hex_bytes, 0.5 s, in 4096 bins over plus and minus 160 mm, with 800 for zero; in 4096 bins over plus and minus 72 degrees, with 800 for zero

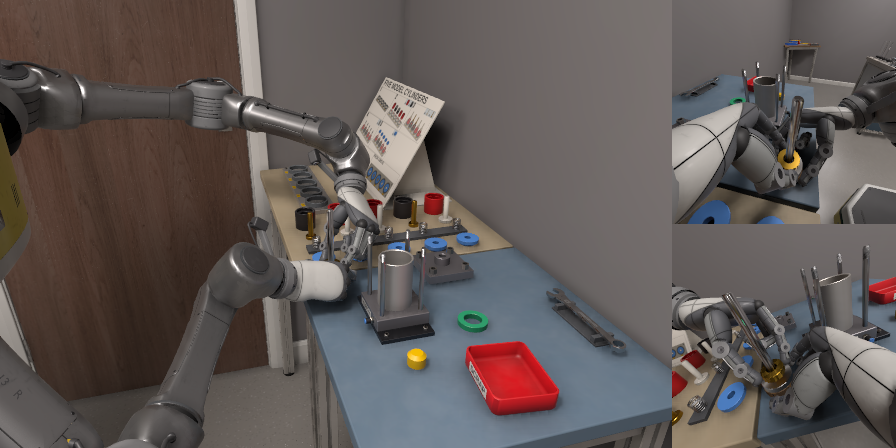R -17 484 810, 12 58 80, 99 0 -15, 27, tips 13 19 134, 18 77 135, 7 48 68, -11 47 60. L -12 451 816, -46 79 -41, -66 0 75, 20, tips 14 -23 134, 17 -71 136, 7 -47 80, -11 -44 71. Base. Camera 500, -1 42 91, 100 2 0

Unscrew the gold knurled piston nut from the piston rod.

8067F9804800800800E148008008008008008008008008008008008007EB8257F29ED7F9582F8E80D76A7E481A88D7D38027FF7B68008007BF8008007FF
